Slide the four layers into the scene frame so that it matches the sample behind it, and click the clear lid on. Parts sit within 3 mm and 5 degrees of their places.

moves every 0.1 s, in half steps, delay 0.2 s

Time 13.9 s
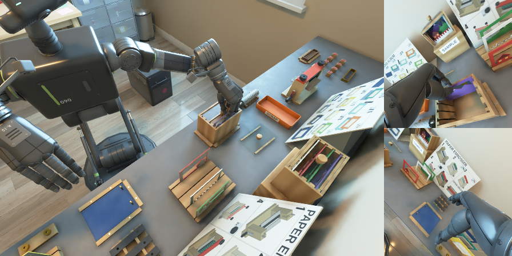C553 R427601302500600500585500448096t515488623i521606624m504606625r487607622l472604602e332573293 L534637370508599493426510567000t515459625i516446626m506456567r490459560l478459554e506643449

hold
L498500501t501495498i501505498
Lt500498500i500502500
Lt500501500i500499500
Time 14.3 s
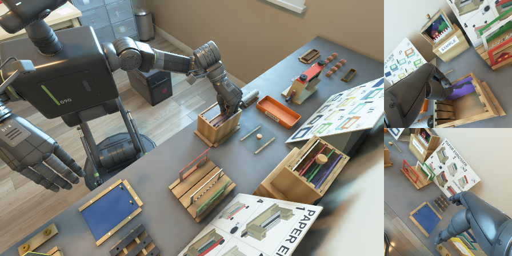C553 R427601302500600500585500448096t515488623i521606624m504606625r487607622l472604602e332573293 L534638370508599494426510567000t515460625i516446626m506456567r490459560l478459554e506644449

L498496501t500501500i500499500
L498492501t500501499i500498499
L496486499t500502500i499493501
L494468495t500505500i499491500m500500501r500500501l500500501
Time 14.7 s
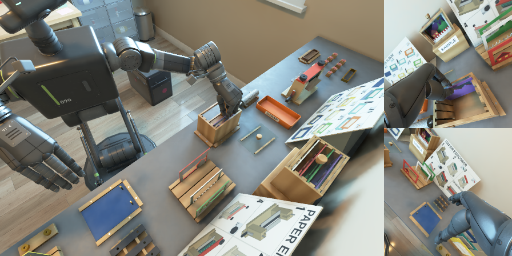C553 R427601302500600500585500448096t515488623i521606624m504606625r487607622l472604602e332573293 L534638370508599494426510567000t515462625i516447626m506456567r490459560l478459554e506644449

L493454483t500508500i498486498m500500504r500500502l500500502
L487458456i499492498m500500506r500500503
L481470428t500503500i499496500m500500502r500499503l500500502e539386499
L479484427498502501500i500501501m500500502r500500503e529370508
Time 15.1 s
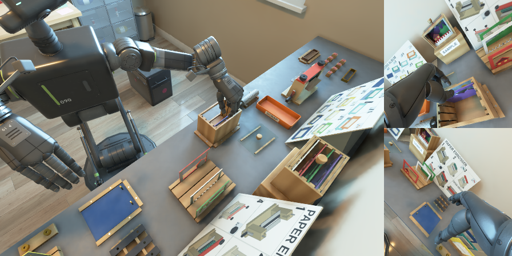C553 R427601302500600500585500448096t515488623i521606624m504606625r487607622l472604602e332573293 L533631366508599494426510567008t515469625i515436625m506456571r490459562l478459556e511634447

L484490446498500501500m500500502l500500502e518394505
L489498463r500500502
L492498465m500500502r500500502e512508463
L489498462r500501501l500501501
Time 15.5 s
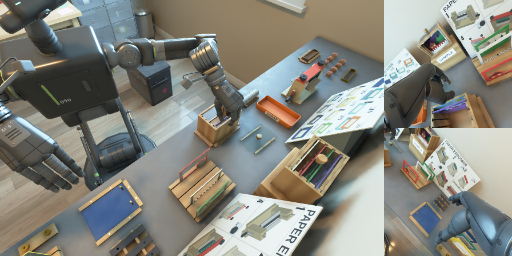C553 R427601302500600500585500448096t515488623i521606624m504606625r487607622l472604602e332573293 L530630355508600494426510567009t515470625i515437626m506456573r490459565l478459558e515614447

L489496463l501502502
L486498458
L481496433
L474496403
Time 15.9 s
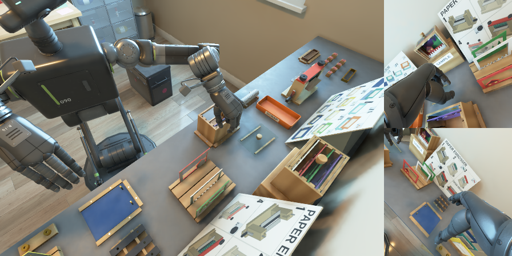C553 R427601302500600500585500448096t515488623i521606624m504606625r487607622l472604602e332573293 L528630346507600493426510567008t515470625i515437626m506457574r490460566l479461560e518622436

L471496384
L471496384
L469496384
L469498386
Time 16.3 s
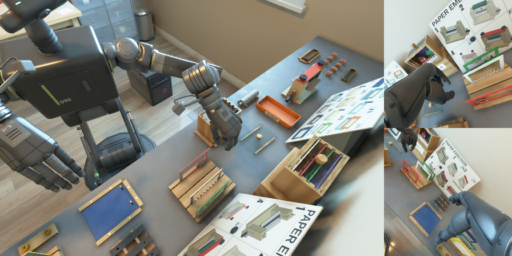C553 R427601302500600500585500448096t515488623i521606624m504606625r487607622l472604602e332573293 L524630327507600494426509567008t515470625i515437626m506457574r490460566l479461560e517629409

L470502388498498501500
L472512396
L502500501500500500500
hold
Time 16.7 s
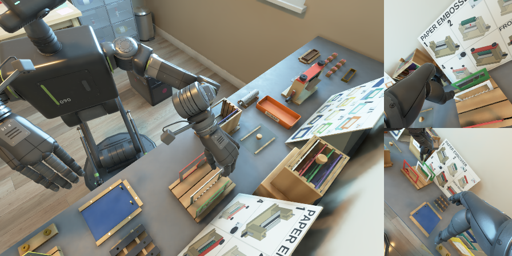C553 R427601302500600500585500448096t515488623i521606624m504606625r487607622l472604602e332573293 L520630312507600494426509566008t515470625i515437626m506456574r490460566l479461560e514629394

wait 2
L498498501
hold
Le508482512
Le517462522
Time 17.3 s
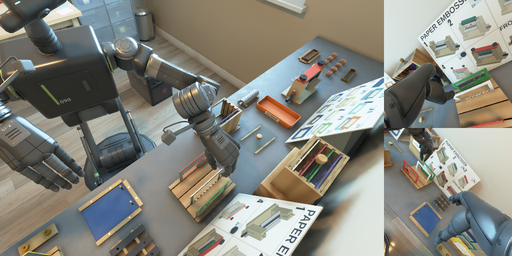C553 R427601302500600500585500448096t515488623i521606624m504606625r487607622l472604602e332573293 L521630311507600494426509566008t515470625i515437626m506456574r490460566l479461560e514629393

Le522448531
Le519448530
Le516446527
Le513446523
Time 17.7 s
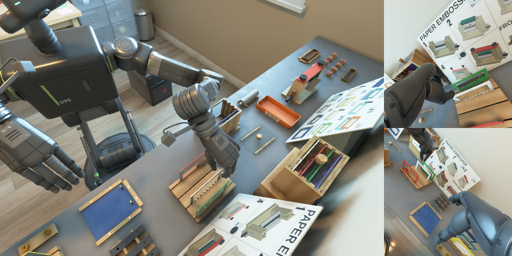C553 R427601302500600500585500448096t515488623i521606624m504606625r487607622l472604602e332572293 L521630311507600494426509566008t515470625i515437626m506456574r490460566l479461560e517621398

Le510446522
Le507448519
Le505450517
L496496501e502448514
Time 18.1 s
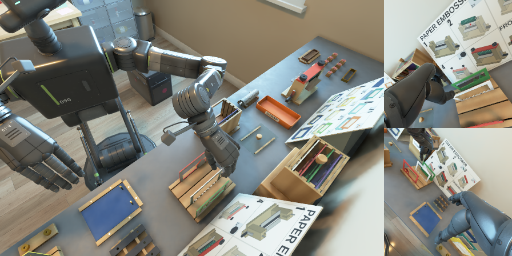C553 R427601302500600500585500448096t515488623i521606624m504606625r487607622l472604602e332573293 L521630311507600494426509566008t515470625i515437626m506456574r490460566l479461560e519610403

Le501452512
Le499452513
hold
hold
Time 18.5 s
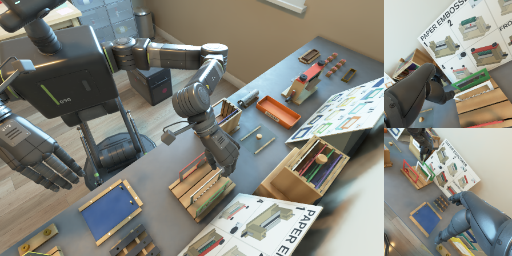C553 R427601302500600500585500448096t515488623i521606624m504606625r487607622l472604602e332573293 L521630311507600494426509566008t515470625i515437626m506456574r490460566l479461560e520601405

hold
hold
hold
L493496483
L489498462
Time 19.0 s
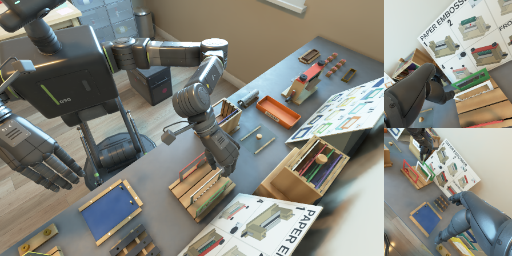C553 R427601302500600500585500448096t515488623i521606624m504606625r487607622l472604602e332572293 L521630311507600494426509566008t515470625i515437626m506456574r490460566l479461560e520599406

L483508440e487496441
L481522433498500499500e484500438
L484540451e489512455
L491552476e496522478
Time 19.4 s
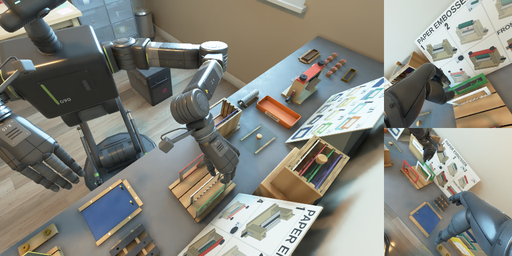C553 R427601302500600500585500448096t515488623i521606624m504606625r487607622l472604602e332573293 L519631303507600494426509566008t515470625i515437626m506456574r490460566l479461560e518599396

L496548495e501520496
L498530501
L499514502
L498508501
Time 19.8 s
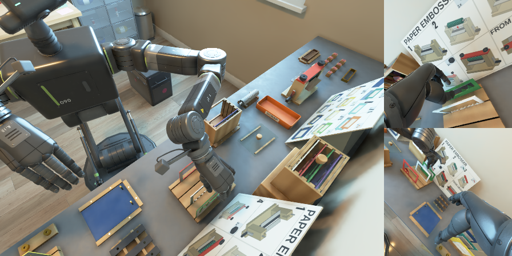C553 R427601302500600500585500448096t515488623i521606624m504606625r487607622l472604602e332573293 L518641298507599493426510566008t515470625i515437626m506456574r490460566l479461560e517602394

hold
L498500501
hold
hold
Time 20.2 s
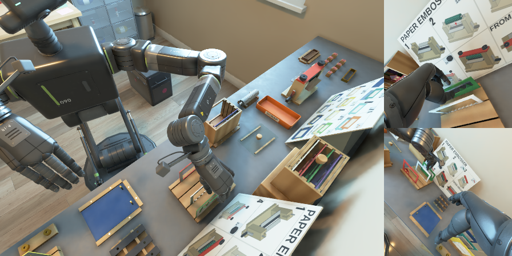C553 R427601302500600500585500448096t515488623i521606624m504606625r487607622l472604602e332573293 L518642297507599493426510566008t515470625i515437626m506456574r490460566l479461560e517602394

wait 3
L499498502
hold
hold
L499496502
hold
hold
Lt500494500i500506500
hold
Lt500494500i501507500
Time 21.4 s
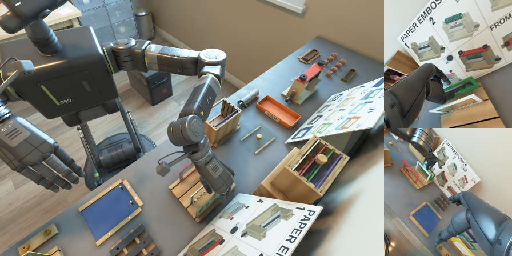C553 R427601302500600500585500448096t515488623i521606624m504606625r487607622l472604602e332573293 L518642298507599493426510566007t515469625i515438626m506456574r490460566l479461560e517603395

Lt500494500i501507500
Lt500494499i501507499
hold
L498486501t501494498i501507498m500500499l500500499
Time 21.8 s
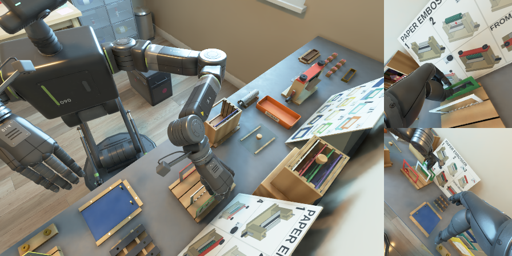C553 R427601302500600500585500448096t515488623i521606624m504606625r487607622l472604602e332573293 L518642298507599493426510566000t515462625i516445626m506456574r490460566l479461560e517603395

L496466501t501493498i501508498m500500497r500500497l500500497
L496438501l501500497
L496414501m500500497r500500497
L499396502i501506498m500500497r500500497l501499498
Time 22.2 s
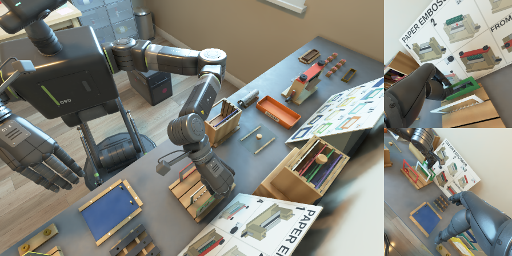C553 R427601302500600500585500448096t515488623i521606624m504606625r487607622l472604602e332573293 L518638298507599493426510566000t515461625i516448626m506456572r490460564l479461558e517601394

L500388508e490448495
L502396529i501505498m500500497l500499498e496452514
L506412558502500499500r499499498
L512446586
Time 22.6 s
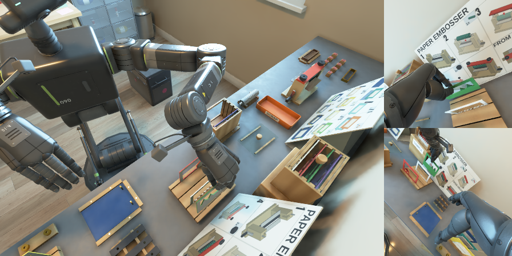C553 R427601302500600500585500448096t515488623i521606624m504606625r487607622l472604602e332572293 L518619299507599493426510566000t515462625i517449625m506456569r491460561l479460555e516592394

L517470603503500497500m500500499l500499499
L518490611
L516496612503500497500
L516500614
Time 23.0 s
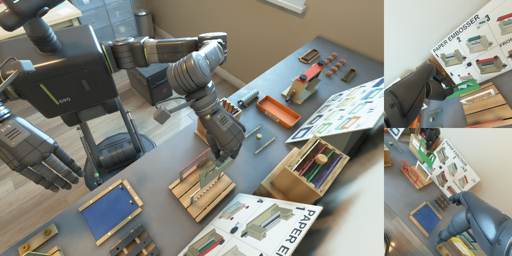C553 R427601302500600500585500448096t515488623i521606624m504606625r487607622l472604602e332572293 L521609316509599494426510566000t515462625i517450625m506456567r490459559l479459554e519592409

L516500612503500497500
L516500612
L514498613
L516498614504500499500
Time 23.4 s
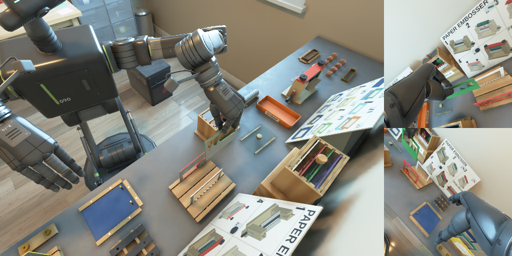C553 R427601302500600500585500448096t515488623i521606624m504606625r487607622l472604602e332572293 L525609338511599495426511566000t515462625i517450625m506456567r490459559l479459554e520596429

L516498612503500497500t501491497i500503499r500499500
L514500606
L512500592502500499500
L508504571504500499500e475528559
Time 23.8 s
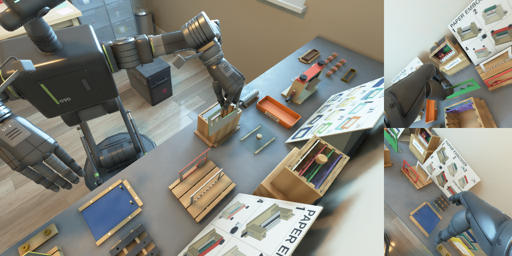C553 R427601302500600500585500448096t515488623i521606624m504606625r487607622l472604602e332572293 L528610363512599496426511567000t515462625i517449625m506456567r490459559l479459554e515602450

L504512543e484522538
L502516520e488516524
L500512506e494506514
Le498504507
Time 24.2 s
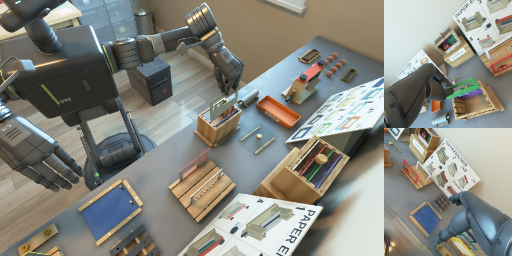C553 R427601302500600500585500448096t515488623i521606624m504606625r487607622l472604602e332573293 L530612373513599498426511567000t515462625i517449625m506456567r490458559l479459554e510607459

hold
hold
hold
hold
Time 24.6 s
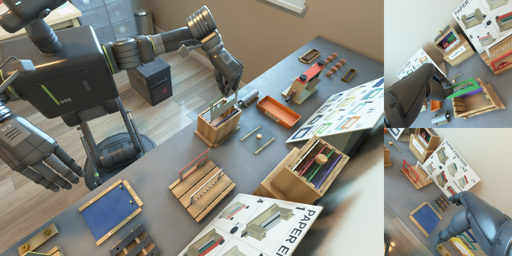C553 R427601302500600500585500448096t515488623i521606624m504606625r487607622l472604602e332573293 L530613374513599498426511567000t515462625i517449625m506456567r490458559l479459554e510607459

hold
hold
L496498499
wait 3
L500498500501498504500
L504502499503496510500
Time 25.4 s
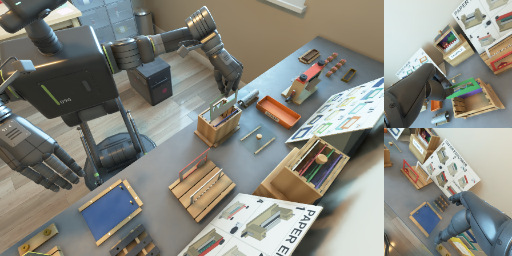C553 R427601302500600500585500448096t515488623i521606624m504606625r487607622l472604602e332573293 L530613373513599498426511567000t515462625i517449625m506456567r490458559l479459554e510607459

L505506496503494512500
L501508498
L498508499501498504500
L496506499
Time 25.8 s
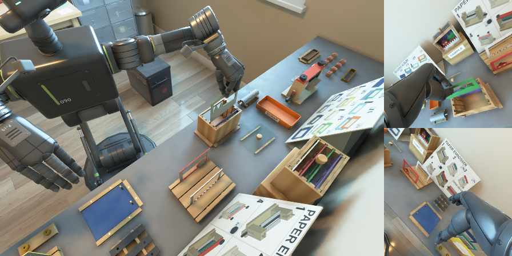C553 R427601302500600500585500448096t515488623i521606624m504606625r487607622l472604602e332573293 L531614373507600500424505565000t515462625i517449625m506456567r490458559l479459554e511606457

L494508500
L493508498
L493508498
L496508499
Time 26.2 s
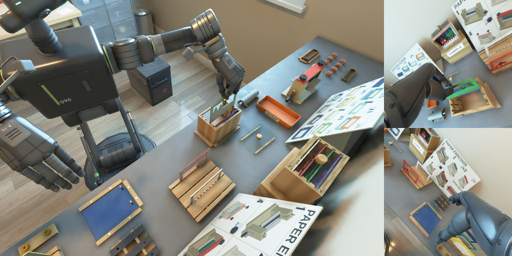C553 R427601302500600500585500448096t515488623i521606624m504606625r487607622l472604602e332573293 L530617373506600500424504565000t515462625i517449626m506456567r490458559l479459554e511606458

L498508501
L498508501
L498506501
hold
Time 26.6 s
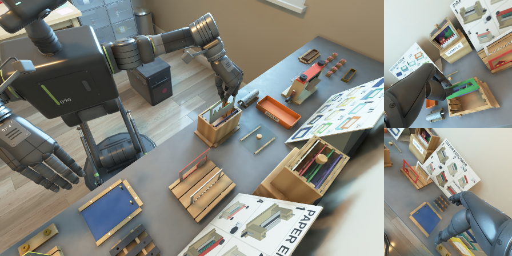C553 R427601302500600500585500448096t515488623i521606624m504606625r487607622l472604602e332573293 L530619372506600500424504565000t515462625i517449626m506456567r490458559l479459554e510607459

hold
hold
L501508504497500503500
L504518507493500506500
L505526511491500507500
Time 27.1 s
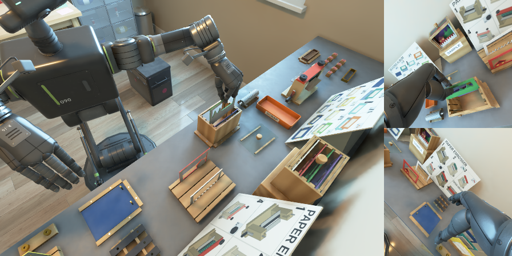C553 R427601302500600500585500448096t515488623i521606624m504606625r487607622l472604602e332573293 L530620372506600500424504565000t515462625i517449626m506456567r490458559l479459554e510607460

L505526509491500507500e486518529
L502534508493500506500
L501542502
L498552501
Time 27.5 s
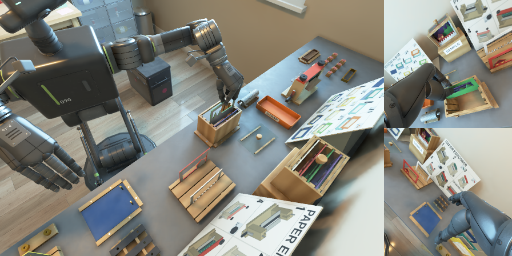C553 R427601302500600500585500448096t515488623i521606624m504606625r487607622l472604602e332573293 L531626374500600494423504564000t515462625i517449626m506456567r490458559l479459554e506610465

L498554501
L498544501
L496530501
L496514501
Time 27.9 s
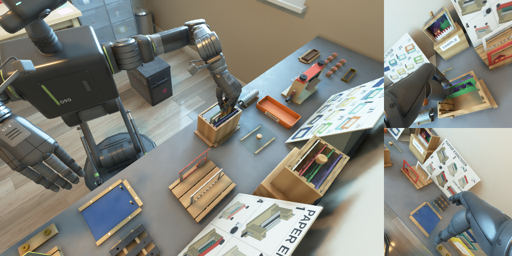C553 R427601302500600500585500448096t515488623i521606624m504606625r487607622l472604602e332573293 L531636374500600494423504564000t515462625i517449626m506456567r490458559l479459554e504611468

hold
hold
L498496501
hold
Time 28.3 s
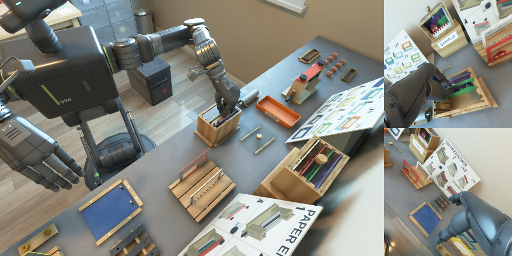C553 R427601302500600500585500448096t515488623i521606624m504606625r487607622l472604602e332573293 L531639374500600494423504564000t515461625i517448626m506456567r490458559l479459554e503611469

Lt501496499i500502500
L498498501t500499500i500499500
Lt500501500
Lt500502500i500499500
L498496501t500503500i500499500
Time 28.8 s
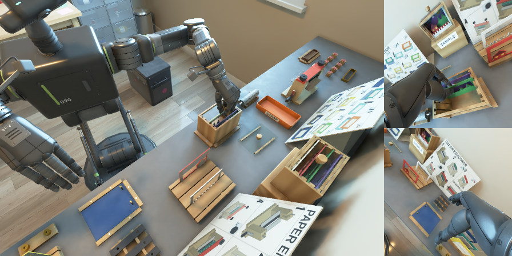C553 R427601302500600500585500448096t515488623i521606624m504606625r487607622l472604602e332573293 L531639374500600494423504564000t515462625i516446626m506456567r490458559l479459554e503611469

L498492499t500503500i499498500
L497478497t500507500i499491500m500500503r500500502l500500502
L494462493i499490500m500500505r500500503l500502503
L485456477i499493500m500500505r500500503
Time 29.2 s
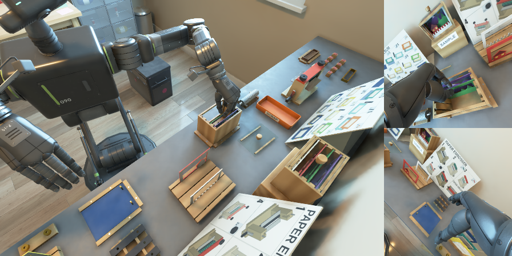C553 R427601302500600500585500448096t515488623i521606624m504606625r487607622l472604602e332573293 L531638374500600494423504564002t515466625i516444626m506456567r490458560l479459554e504610469

L469460451501500498500t500501500m500501503l501501503
L456472425m500500502r500500502
L447486409501502498500m500500502r500500502
L443496404501502498500r500500502l500500502
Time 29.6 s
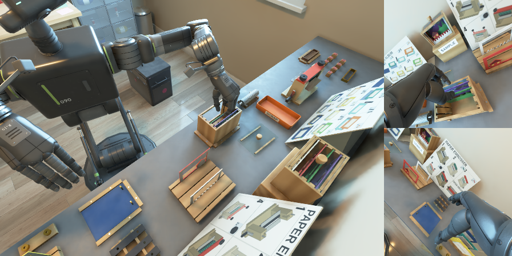C553 R427601302500600500585500448096t515488623i521606624m504606625r487607622l472604602e332573293 L525630363501600495424504564009t515470625i515437626m507457573r490459564l479461558e510607459

L441498405501500496500l500500501e540470395
L444496406r500501501e533466391
L443496404499500496500e524466387
L444504406r500501501
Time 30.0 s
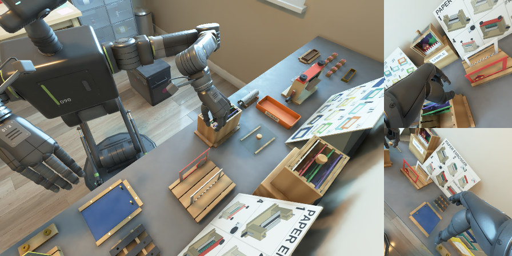C553 R427601302500600500585500448096t515488623i521606624m504606625r487607622l472604602e332572293 L516630346503600495424505565009t515470625i515437626m507457574r490459565l479461559e518601439

L444512408499502496500
L454530428
L471546456499500498500
L486552481
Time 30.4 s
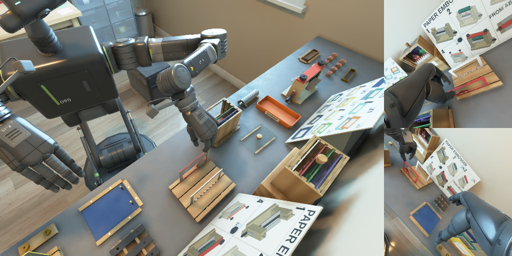C553 R427601302500600500585500448096t515488623i521606624m504606625r487607622l472604602e332573293 L506633328505600495425507565009t515470625i515437626m507457574r490460566l479461559e520598417

L494542495
L498526501
L498514501
hold
